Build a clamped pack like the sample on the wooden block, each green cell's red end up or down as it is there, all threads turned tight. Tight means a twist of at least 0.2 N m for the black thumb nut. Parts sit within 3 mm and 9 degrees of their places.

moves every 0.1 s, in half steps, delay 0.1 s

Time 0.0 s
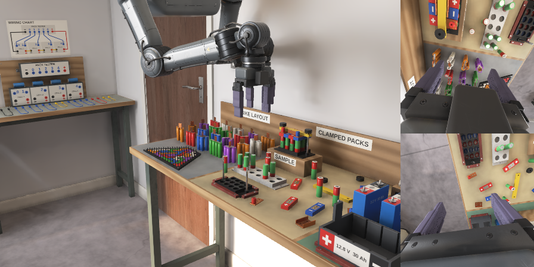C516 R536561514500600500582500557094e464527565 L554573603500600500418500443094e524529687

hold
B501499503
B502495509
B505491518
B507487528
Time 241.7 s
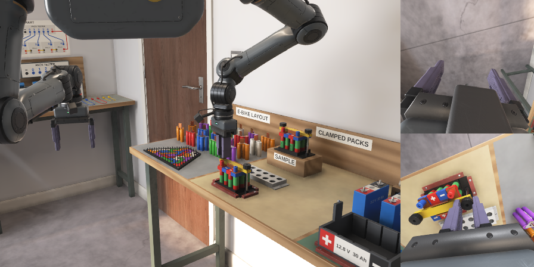C516 R517608558500600500449500586024e579500543 L401590528500600500598500519094e395545438

R498500500500542500500
R498500500500588502491
R498500502500606502500
R498500502500608500500
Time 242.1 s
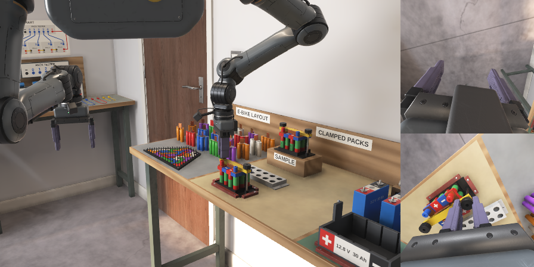C516 R517608558500600500501500600024e580501541 L401590527500600500598500519094e395545438

R498500502500608500500
R500500502500608500500
R500500502500610500500e501504494
R500500502502608500500
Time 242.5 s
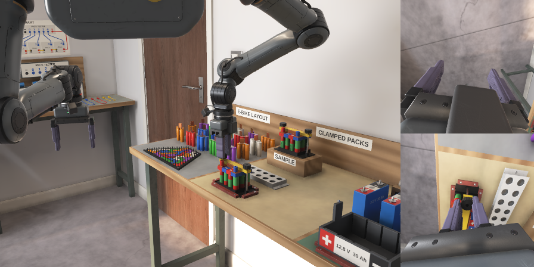C516 R517608558500600499575500566024e580503539 L401589527500600500598500519094e395545438

R500500502502608500500
R500500502500608500500
R500500502500608500500
R500500502500608500500
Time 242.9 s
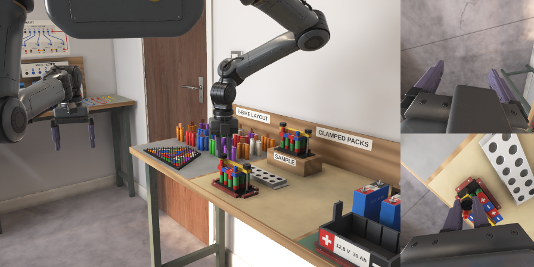C516 R517608558500600500599500490024e580505537 L401590527500600500598500519094e395545438

R500500502500608500500
R500500502500610500500
R500500502500610500500
R500500502500608500500e500506496
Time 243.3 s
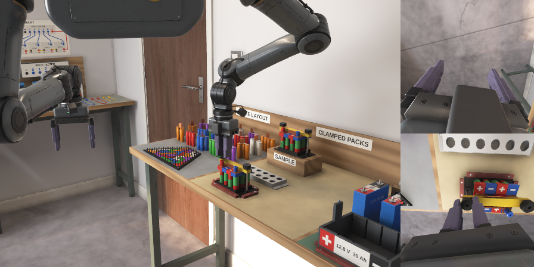C516 R517608558500600500559500419023e581508534 L401590527500600500598500519094e395545438

R500500502500608500500
R500500502500608500500
R500500502500608500500
R500500502500608500500
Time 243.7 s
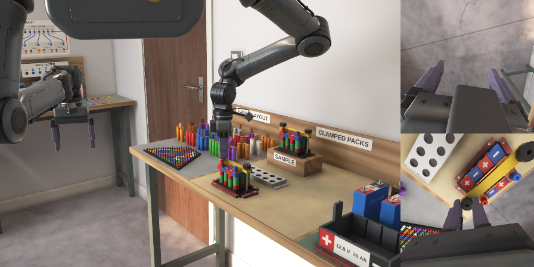C516 R517608558500600500480500402023e581509533 L401590527500600500598500519094e395545438

R500500502500608500500
R500500502500608500500
R500500502500608500500
R500500502500608500500e499506494
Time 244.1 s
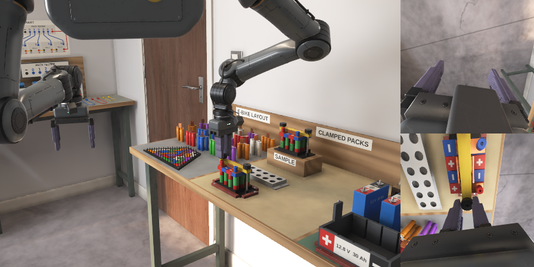C516 R517608558500600500414500449023e580512530 L401590527500600500598500519094e395545438

R500500502500608500500
R500500502500608500500
R500500502500608500500
R500500502500602500510
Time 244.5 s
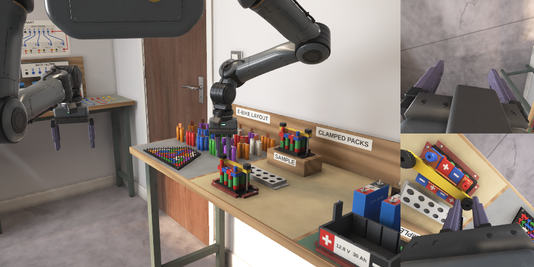C516 R517608558500600500404500529023e580514528 L401590527500600500598500519094e395545438

R500500502500562500500
R500500502502520500500
hold
R500500500500500500500
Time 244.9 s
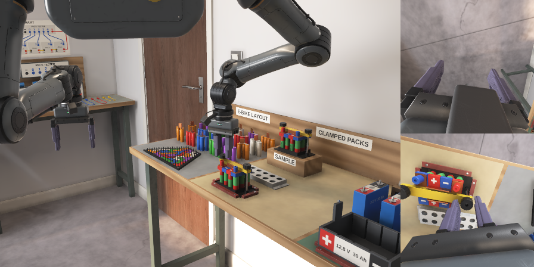C516 R517608559500600500416500554033e580515527 L401590528500600500598500519094e395545438

hold
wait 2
R500500500500454500500
R500500500500406500500
R500500500500392500500
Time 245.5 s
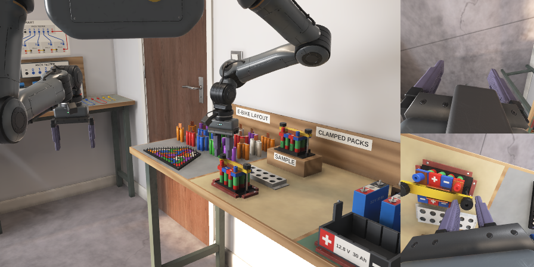C516 R517608558500600500405500532033e580514528 L401590528500600500598500519094e395545438

R500500498500392500500
R500500500500392500500
R500500500500392500500e500486516
R500500500500392500500
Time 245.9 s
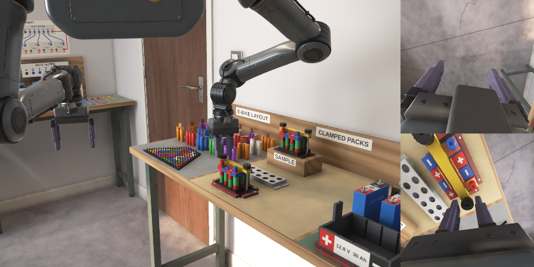C516 R517608558500600500412500452033e580511530 L401590528500600500598500519094e395545438

R500500500500392500500
R500500498500392500500
R500500500500392500500
R500500500500392500500
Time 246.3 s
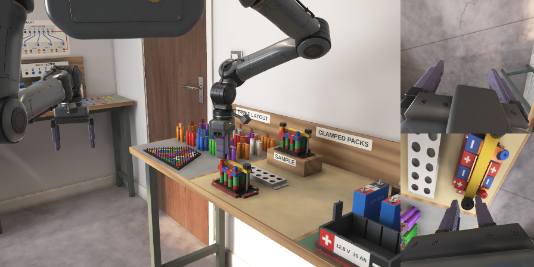C516 R517608558500600500477500403033e581509533 L401590528500600500598500519094e395545438

R500500500500392500500
R500500500500392500500
R500500500500392500500e499488514
R500500500500392500500
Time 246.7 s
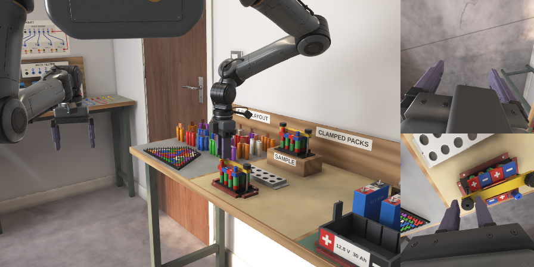C516 R517608558500600500557500418033e580507535 L401590528500600500598500519094e395545438

R500500502500392500500
R500500500500392500500
R500500500500392500500
R502500500500392500500
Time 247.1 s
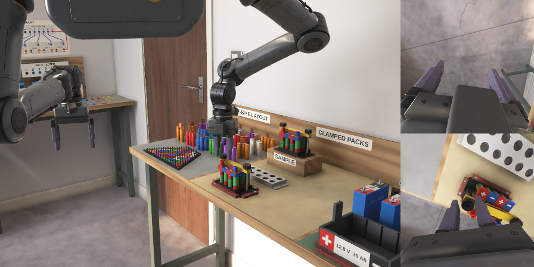C516 R517608558500600500599500486033e580505537 L401590528500600500598500519094e395545438

R500500500500392500500
R500500500500392500500
R500500500500392502500
R500500500500392500500e501486512
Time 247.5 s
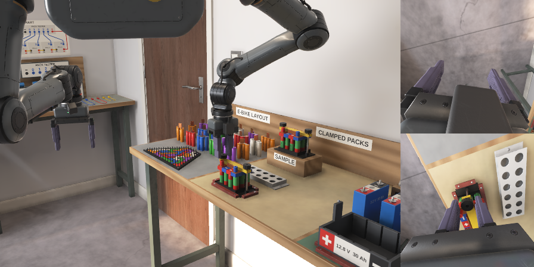C516 R517608558500600500577500564033e580503539 L401590528500600500598500519094e395545438

R500500500500392500500
R498500500500392500500
R502500498500392500483
R500500500500392500500
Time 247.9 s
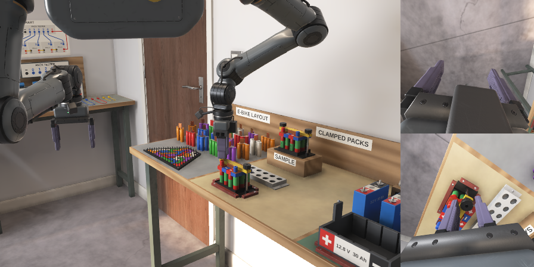C516 R517609558500600500504500600033e580501541 L401590528500600500598500519094e395545438

R500498502500400500500
R500500500500440500500
R500500500500488500500
R500500502500542500500
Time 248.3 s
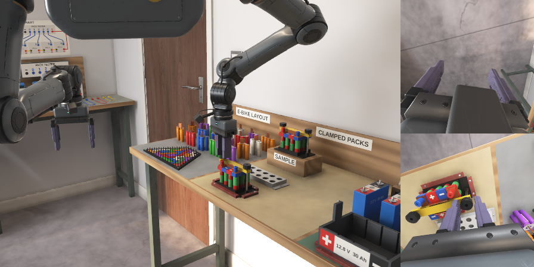C516 R517608558500600500449500586025e579500543 L401590527500600500598500519094e395545438

R500500502500586500500
R500500502500606500500
R500500502500608500500e503504494
R500500502500606500500
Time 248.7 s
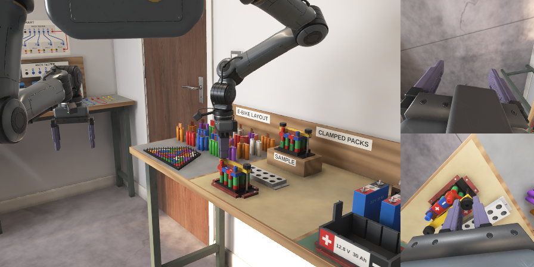C516 R517608558500600500511500599025e580502541 L401590527500600500598500519094e395545438

R500500502500608500500
R500500502500608500500
R500500502500608500500
R500500502500606500500
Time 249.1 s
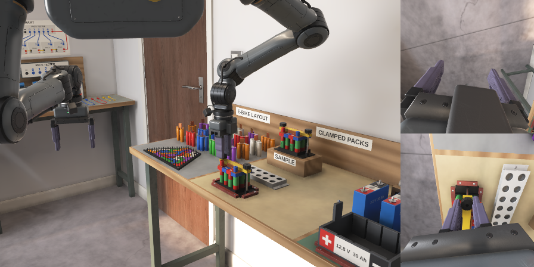C516 R517608558500600500580500559025e580504539 L401590527500600500598500519094e395545438

R500500502500606500500
R500500502500608500500
R500500502500608500500
R500500502500608500500e498506496
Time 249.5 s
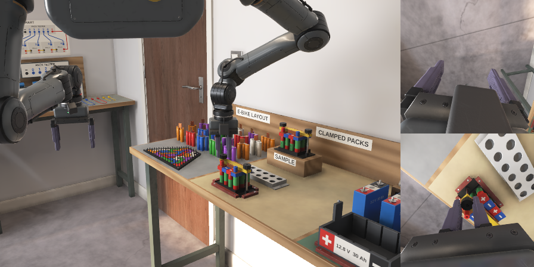C516 R517608558500600500598500481025e580506536 L401590527500600500598500519094e395545438

R500500502500608500500
R500500502500608500500
R500500502500608498500
R500500502500608498500
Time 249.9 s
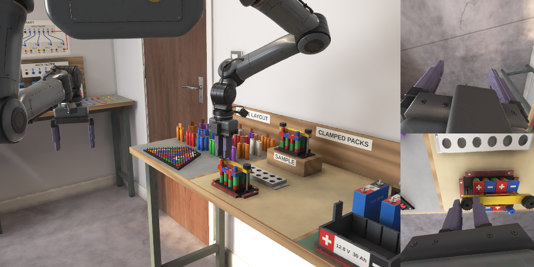C516 R517608558500600500553500415025e580508534 L401590527500600500598500519094e395545438

R500500502500608500500
R500500502500608500500
R498500502500608500500
R498500502500608500500
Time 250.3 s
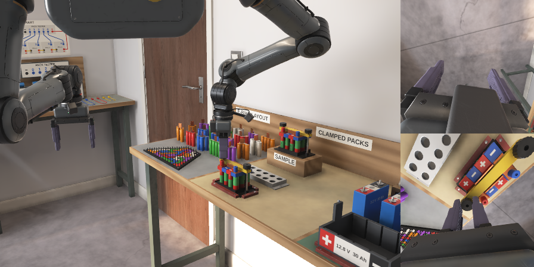C516 R517609558500600500474500404024e580510532 L401590527500600500598500519094e395545438

R498500502502608500500e501506494
R498500504502610500500
R500498504500602500500
R500498502500564500500
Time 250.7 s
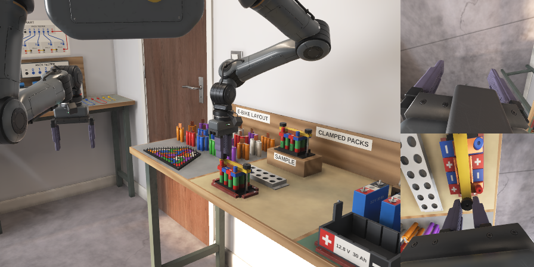C516 R517609558500600500412500453025e580512530 L401590527500600500598500519094e395545438

R500500500500524500500
hold
hold
R500500498500550500500
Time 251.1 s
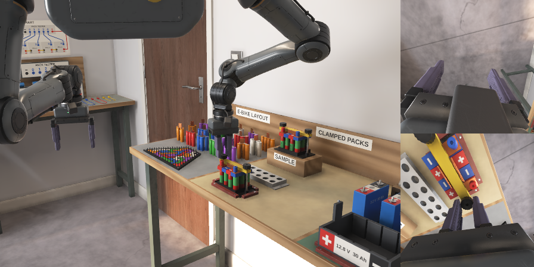C516 R517608558500600500405500470025e580512530 L401589528500600500598500519094e395545438

R500500498500598500500
R500500500500612500500
R500500500500606500500
R500500500500566500500
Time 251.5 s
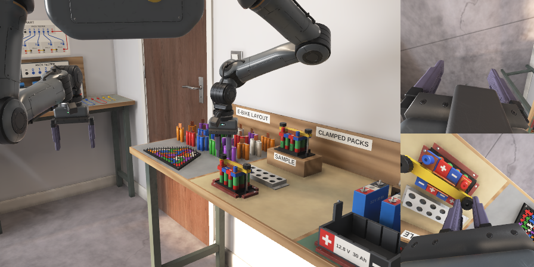C516 R517608558500600500407500536025e580515527 L401590528500600500598500519094e395545438

R498500500500524500500
hold
hold
R500500500500502500510
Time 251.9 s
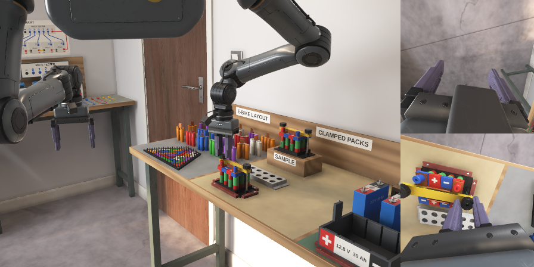C516 R517608558500600500416500554025e580515527 L401590528500600500598500519094e395545438

R500500500500502500508
hold
hold
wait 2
R500498500
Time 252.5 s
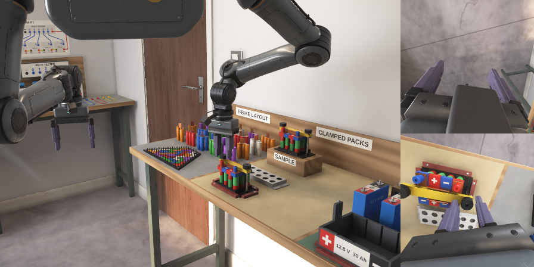C516 R517608558500600500416500554033e580515527 L401590528500600500598500519094e394545438

R500488500
R500478500500494500503
R504480496500468500500
R507486491500440500500
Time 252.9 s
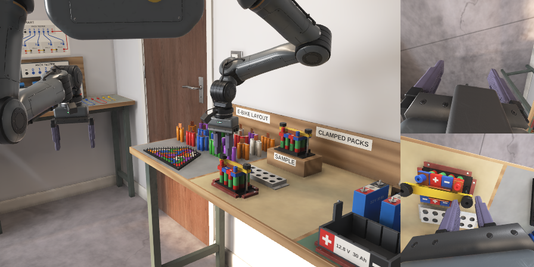C516 R517605558500600500413500550033e581514527 L401590528500600500598500519094e395545438

R508492485500416500500
R510496485500402500500e514476503
R512498483500396500500e514474503
R514498485500394500500
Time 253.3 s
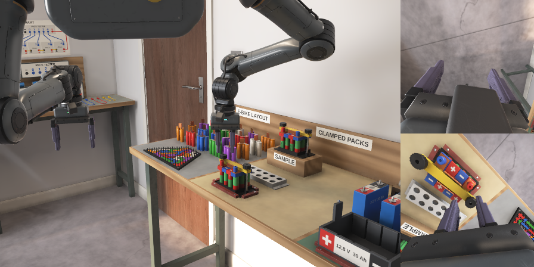C516 R519604555500600500401500486036e584509528 L401589528500600500598500519094e395545438

R512498483500392500500
R512498483500394500500
R512500483500394500500
R512500485500394500500
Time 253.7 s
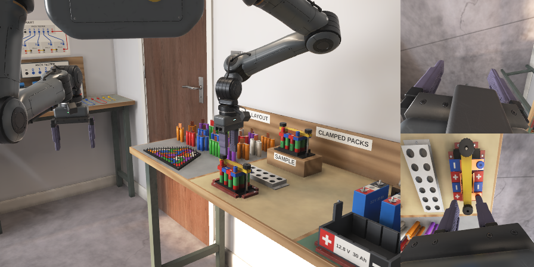C516 R522603551500600500443500418036e587504527 L401590528500600500598500519094e395545438

R510500485500394500500
R512500483500394500500
R512500483500394500500
R512500483500392500500
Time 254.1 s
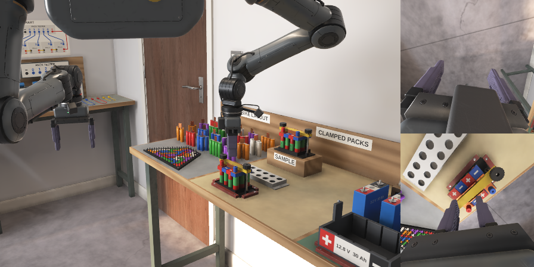C516 R524603548500600500521500402036e589501526 L401590528500600500598500519094e395545438

R510500485500392500500
R512500483500394500500
R512498483500394500500
R512500483500394500500
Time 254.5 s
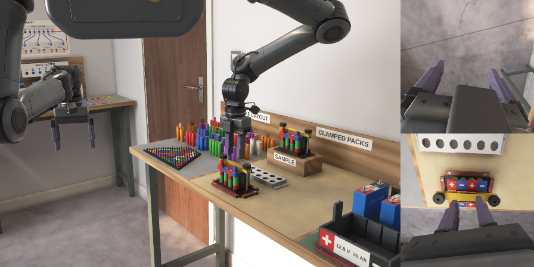C516 R527603544500600500586500449036e591498525 L401590528500600500598500519094e395545438

R512500485500394500500
R512500485500394500500
R512500485500394500500
R512500483500394500500
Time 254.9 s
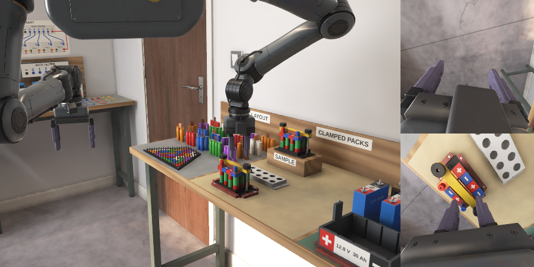C516 R529603541500600500596500528036e593494523 L401590528500600500598500519094e395545438

R512500483500392500500
R512502483500392500500
R512502485500394500500e506482501
R510502483500396500500
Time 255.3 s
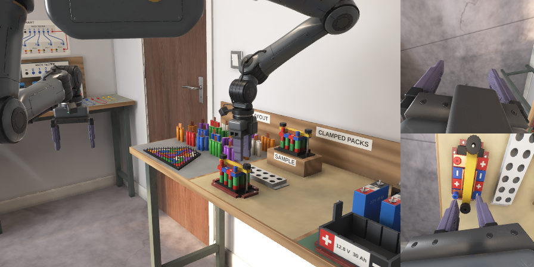C516 R532604537500600500544500590036e594491523 L401590528500600500598500519094e395545438

R509502487500400500500
R512504485498406500500
R509506489500422500500
R507506491500440500500
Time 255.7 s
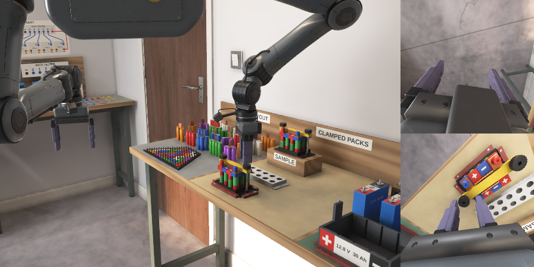C516 R534604534500600500473500596036e595489521 L401590528500600500598500519094e395545438

R503502494500466500500
R500500498
hold
hold
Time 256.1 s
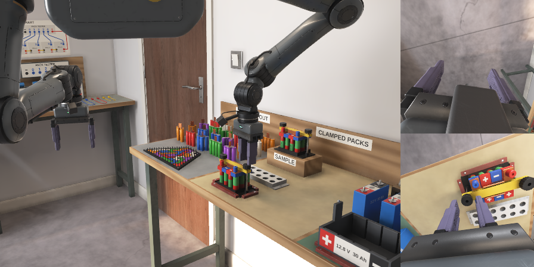C516 R535605533500600500453500588036e595489521 L401590528500600500598500519094e395545438

R500514502
R500524502500500500481
R500518500
hold
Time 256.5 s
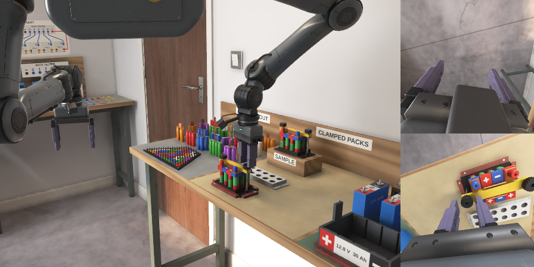C516 R535608533500600500453500588036e595491521 L401590528500600500598500519094e394545438

hold
hold
hold
R498500500500508500500
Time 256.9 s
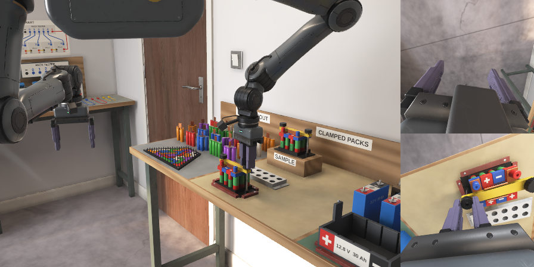C516 R535608533500600500453500588024e595491521 L401590528500600500598500519094e395545438

R498500500500546500492
R498500500500586502500
R498500500500604502500
R498500502500608500500
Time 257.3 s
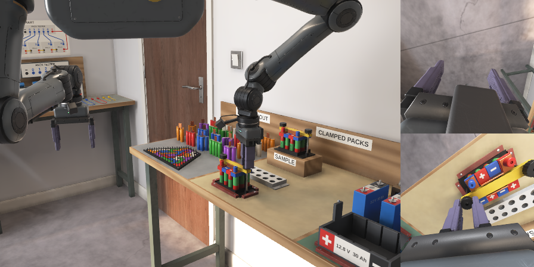C516 R535608533500600500495500600023e595491521 L401590528500600500598500519094e395545438

R498500502500608500500
R498500502500608500500
R500500504500608500500
R500500504502608500500
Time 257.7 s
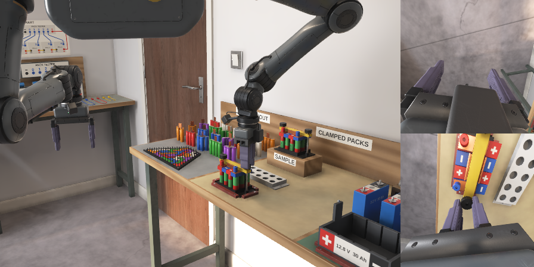C516 R535608532500600499570500571023e595492520 L401590527500600500598500519094e395545438

R500500504502610500500
R501500506502610500500
R501500506500608500500
R501500506500608498500
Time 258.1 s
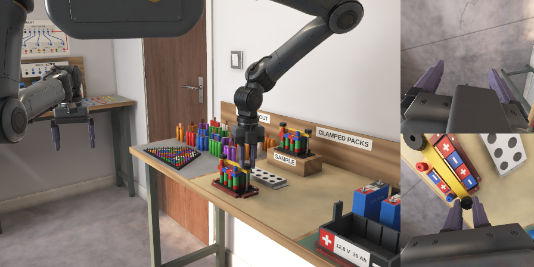C516 R535608532500600499600500497023e595492519 L401590527500600500598500519094e395545438

R502500504502610498500
R504500504502610498500e500498502
R504498504500610500500
R504498504500610500500
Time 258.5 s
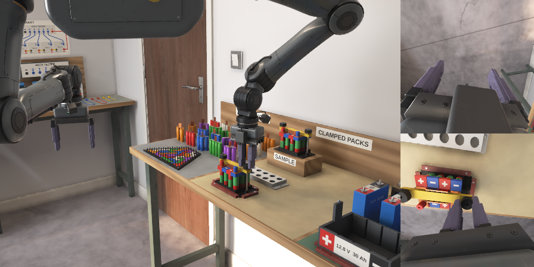C516 R534608532500600500566500425023e595492519 L401590527500600500598500519094e395545438

R504500502500610498500
R504500502500610498500
R504498502500608498500
R504498500500610498500
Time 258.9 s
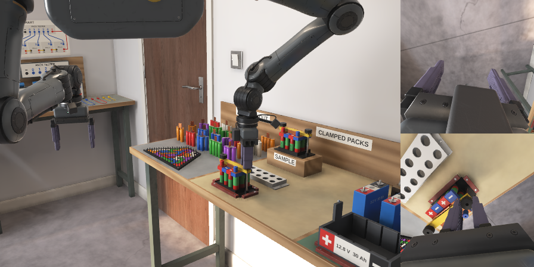C516 R534608533499600500489500401023e595493518 L400589527500600500598500519094e395545438

R504498500500610498500
R502498500500610500500
R502500502500610500500
R502500502500602500500
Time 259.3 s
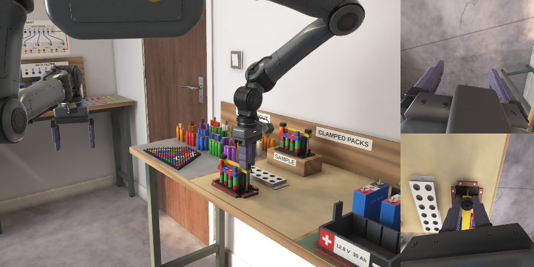C516 R535608532500600500419500441024e595493517 L401589527500600500598500519094e395545438

R502500502500564500500
hold
hold
hold
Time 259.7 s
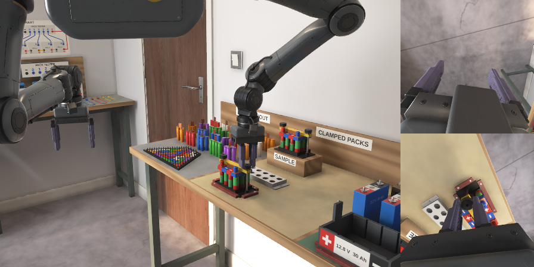C516 R535608533500600500403499475025e595493517 L401590527500600500598500519094e395545438

R502500502500550498500
R502500502500600498500
R502500502502614500500e500498500
R502500498500606500500
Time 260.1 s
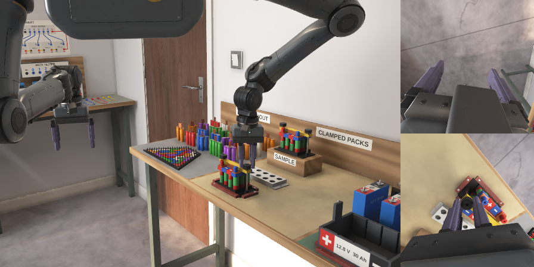C516 R535608533500600500403500522024e595494516 L401590528500600500598500519094e395545438

R502500498500566500500
R500500498500524500500
hold
hold
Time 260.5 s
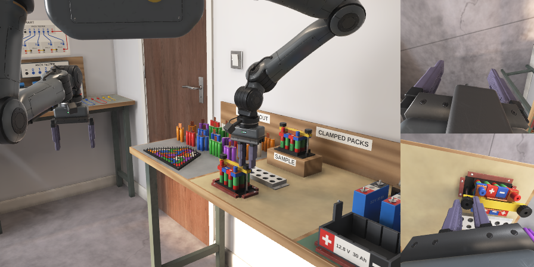C516 R535608533500600500419500558025e595494516 L401589528500600500598500519094e395545438

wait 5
R500500498500502500510
R500500498500502500508
hold
hold
hold
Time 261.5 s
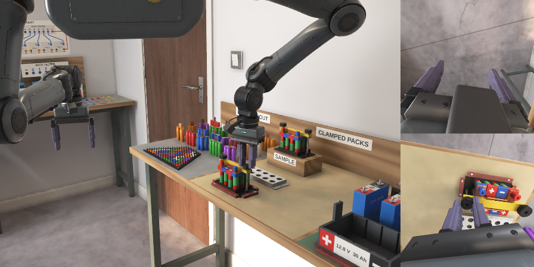C516 R535608532500600500419500559035e595494516 L401590528500600500598500519094e395545438

hold
R500492500
R500482500
R495468510500488498537
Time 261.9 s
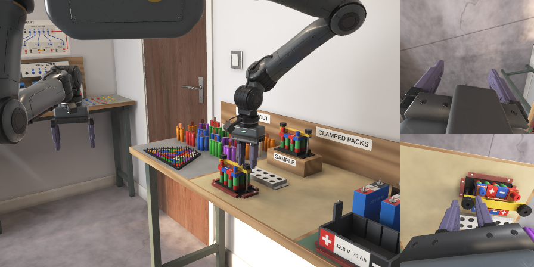C516 R535606532500600500419500559033e596492516 L401590528500600500598500519094e395545438

R482452522500468500500
R469440533500452500500
R462434537500442500500
R462440537500442500500
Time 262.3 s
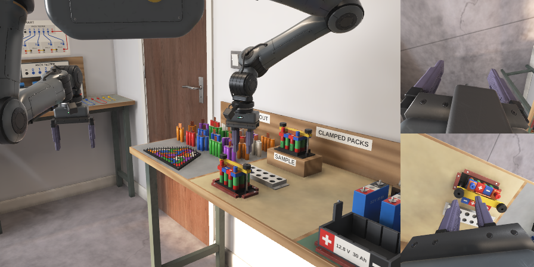C516 R529594539499600500404499529045e595492520 L401590528500600500598500519094e394545438

R469450533498448498500
R478466522498464498500
R491486511500484500500
hold
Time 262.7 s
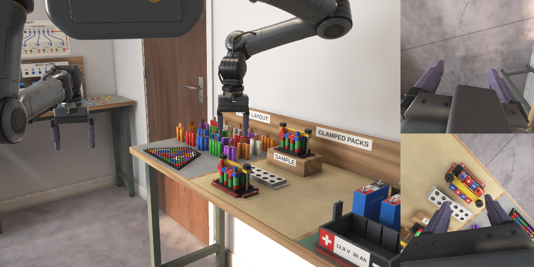C516 R524586544500600500400500501070e592496525 L401589528500600500598500519094e394545438

hold
hold
hold
R497506506500472500466
R493510511500438500500
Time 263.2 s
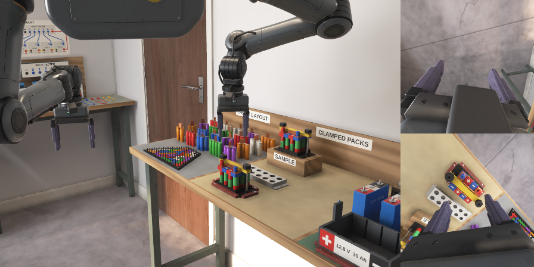C516 R524586544500600500400500498070e591496525 L401590528500600500598500519094e395545438

R490516517500416500500
R490520519500404500500
R490524521500398500500
R492526521500396500500e486512515
